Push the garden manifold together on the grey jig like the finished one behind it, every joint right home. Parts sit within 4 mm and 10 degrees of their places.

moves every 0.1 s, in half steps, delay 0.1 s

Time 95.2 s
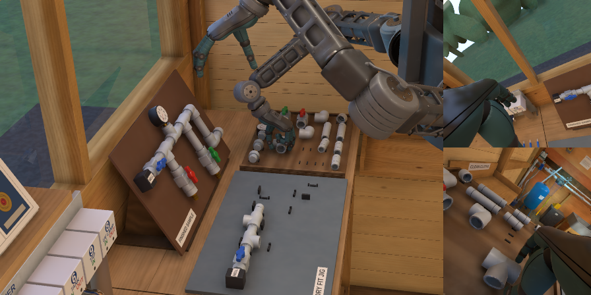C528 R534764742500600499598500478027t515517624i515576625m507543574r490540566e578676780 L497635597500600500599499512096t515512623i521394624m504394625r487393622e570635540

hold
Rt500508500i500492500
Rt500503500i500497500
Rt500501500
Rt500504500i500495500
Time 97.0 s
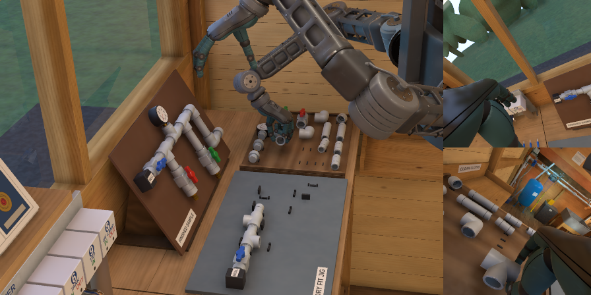C528 R534755742500600499595500468016t515524624i515568625m507543567r490541559e582673783 L497635597500600501599499512096t515512623i521394624m504394625r487393622e570635540

R489460459500566498500m500500497
R487470451500566498500m500501498r500501499
R487482447498566500500
R487490443498566500500
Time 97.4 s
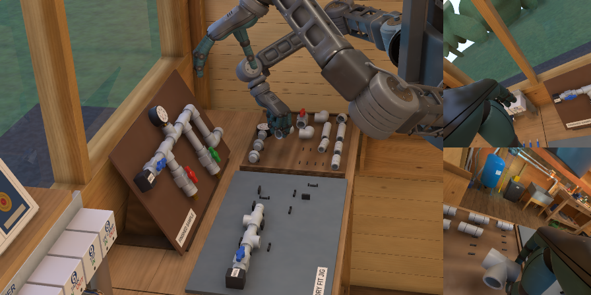C528 R532747734500600500571500430017t515524624i515568625m507544564r490542556e587670785 L497635597500600501599499512096t515512623i521394624m504394625r487393622e570635540

R489496443500566500500
R487500443500566500500
R487500443498568500500
R486500441498568502500
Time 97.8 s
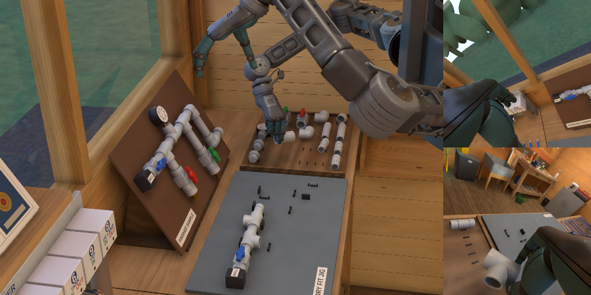C528 R529745721501600500526500403017t515524624i515568625m507544563r490542556e592669787 L497635597500600501599499512096t515512623i521394624m504394625r487393622e570635540

R486500441500566502500
R487500443500566500500
R487500445500566500500e498494502
R487500445500564500500
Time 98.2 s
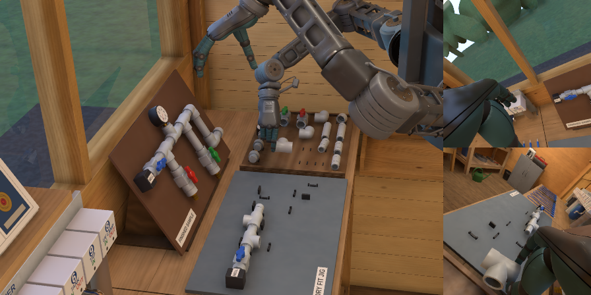C528 R526745709501600500479500402017t515524624i515568625m507544563r490542556e593668788 L497635597500600500599499512096t515512623i521394624m504394625r487393622e570635540

R487498447498560502500
R489500449498558500500
R491500450500556500500
R487500451500556500500
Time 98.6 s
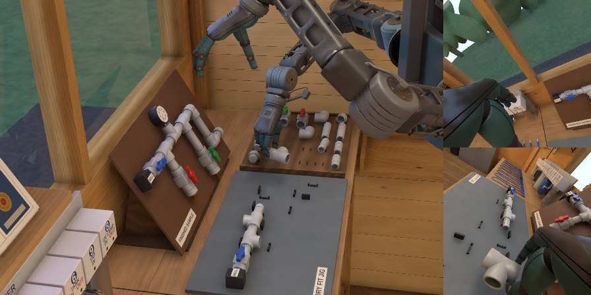C528 R524746700501600500444500417017t515524624i515568625m507544563r490542556e590669787 L497635597501600500599499512096t515512623i521394624m504394625r487393622e570635540

R487500451500558500500
R485502447500562500500
R485504443500566502500
R485510443498568502500
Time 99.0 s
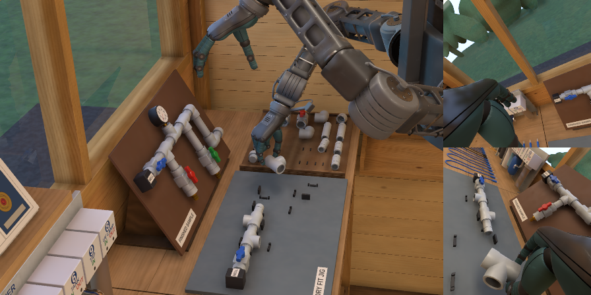C528 R522746689502600500416501446017t515524624i515568625m507544563r490542556e581674782 L497635597501600500599499512096t515512623i521394624m504394625r487393622e570635540

R487518447498568502500
R487528451500568502500
R489536459500564500500t503516496m500501499r500501500
R492538472500556500500
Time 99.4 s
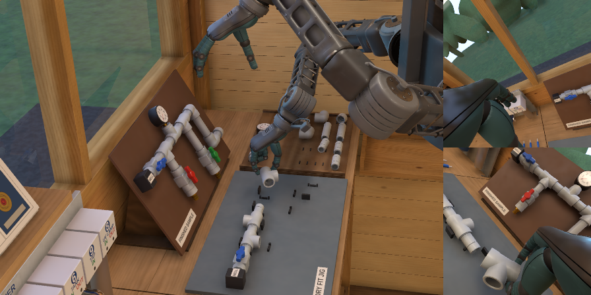C528 R519750677500600499400500497017t515524624i515568625m507544563r490542556e562688765 L497635597500600500599499512096t515512623i521394624m504394625r487393622e570635540

R497538486500542500500
R500534494502522500500
R500526498
R500514500t501516496
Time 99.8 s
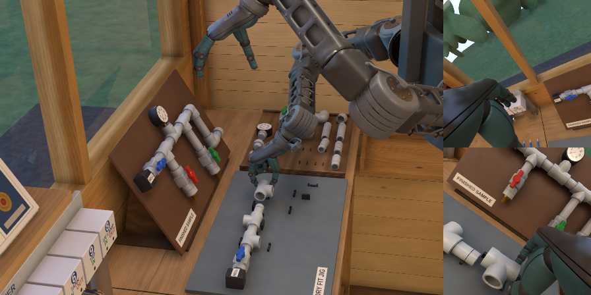C528 R518758674501600499402501521017t516524624i515568625m507545562r490543556e559694758 L497635597500600500599499512096t515512623i521394624m504394625r487393622e570635540

R500504500
hold
hold
R500508496500498500500
R498518492498494500500
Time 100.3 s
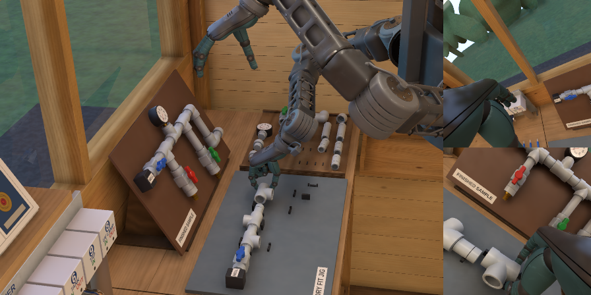C528 R518759674501600499402501521017t516524624i515568625m507545562r490543556e559695758 L497635597500600501599499512096t515512623i521394624m504394625r487393622e570635540

R500524492
R500522496500496500500t500515496
R500518498
R498512498
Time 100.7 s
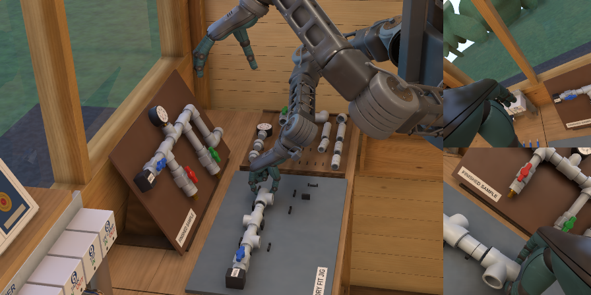C528 R518763672501600499402501518017t516524624i515568625m507545562r490543556e559696757 L497635597500600500599499512096t515512623i521394624m504394625r487393622e570635540

R500506500
R500502500
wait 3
R498500498500502500500
R498498496
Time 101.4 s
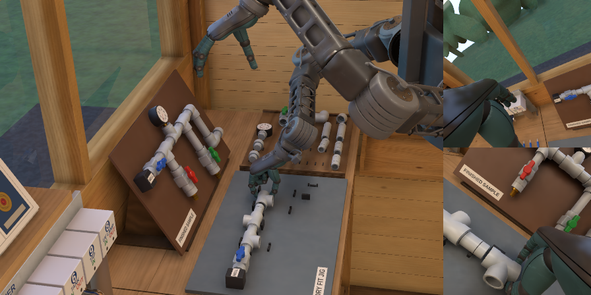C528 R518764672501600499402501518017t515525624i515568625m507545562r490543556e560697757 L497635597500600500599499512096t515512623i521394624m504394625r487393622e570635540

R498498494
R498500492
R497500490
R497500488
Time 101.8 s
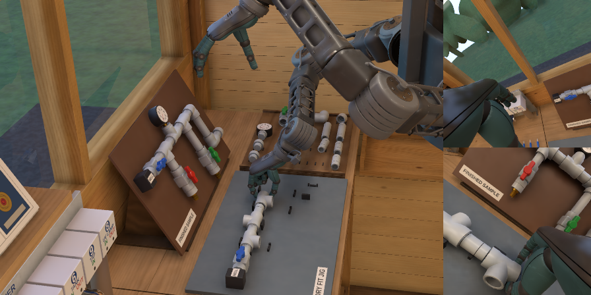C528 R517764671501600499402501519017t515524624i515568625m507545562r490543556e559697756 L497635597500600500599499512096t515512623i521394624m504394625r487393622e570635540

R497500490
R497500490
R499500490
R499500490
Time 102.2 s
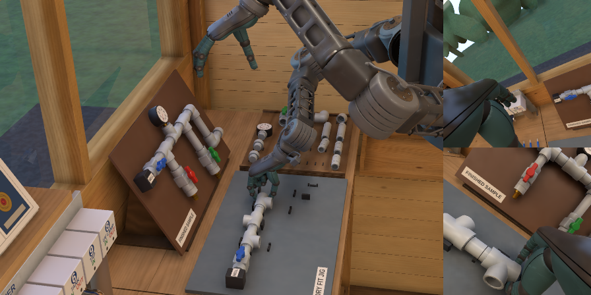C528 R517764669501600499402501519017t515524624i515568625m507545562r490543556e558698753 L497635597500600500599499512096t515512623i521394624m504394625r487393622e570635540

R498500492
hold
R500500500
R502500502
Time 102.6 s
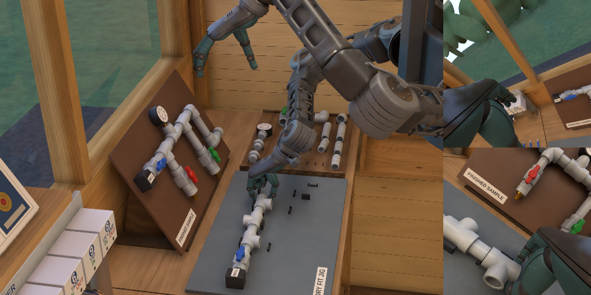C528 R516764668501600499402501519017t515524624i515568625m507545562r490543556e557699752 L497635597500600500599499512096t515512623i521394624m504394625r487393622e570635540

hold
hold
hold
Rt501508499i501492498
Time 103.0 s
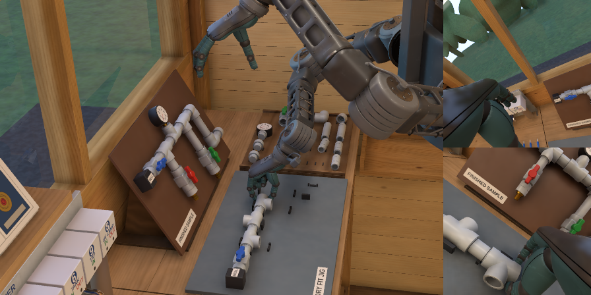C528 R517764668501600499402501519017t515524624i515568625m507545562r490543556e557699753 L497635597500600500599499512096t515512623i521394624m504394625r487393622e570635540

R500498502t500501500i500499500
Rt500498500i500502500
Rt500496500i500504500
Rt500494500i500507500m500499503r500499502
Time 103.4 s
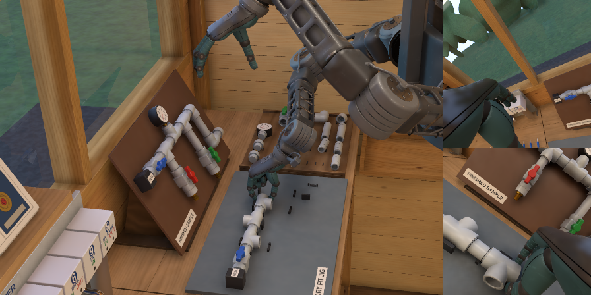C528 R517764668501600499402501519021t515522624i515570626m507545562r490543556e558699753 L497635597500600501599499512096t515512623i521394624m504394625r487393622e570635540

Rm500499506r500498506
Rt500498500i500503500r500497507
Rm499500506r500498506
Rm499500505r500499504
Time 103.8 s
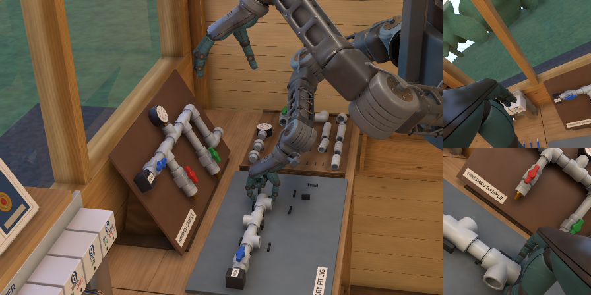C528 R517764668501600499402501519028t515517624i515576626m507544568r490540563e558699753 L497635597500600500599499512096t515512623i521394624m504394625r487393622e570635540

R500500502m500499505
R500492502
R500478502r500500501
R500460500500496500500
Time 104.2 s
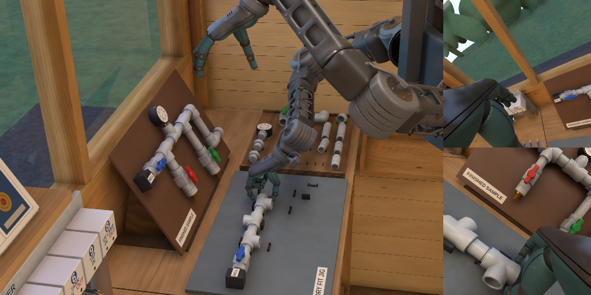C528 R517763668501600499402501519027t515518624i515576626m506543574r490540565e558698753 L497635597500600501599499512096t515512623i521394624m504394625r487393622e570635540

R500444500500486500500e495468516
R501438512500470500500e506452540
R502438532500452500500
R503450556500442500500
